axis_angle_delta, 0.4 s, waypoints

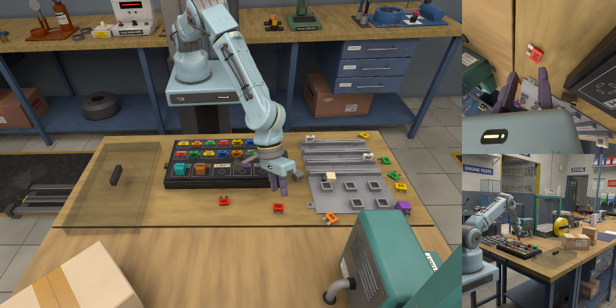R 721 281 914, 43 13 -90, -78 -44 -44, 34. Base. Camera 1229 185 1485, -75 -3 -66, 1 100 -5

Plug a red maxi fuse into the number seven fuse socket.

position: 1.5 2.7 -1.7; rotation: -0.12 -0.14 -0.98 21.0
base: 0.0 0.0 0.0
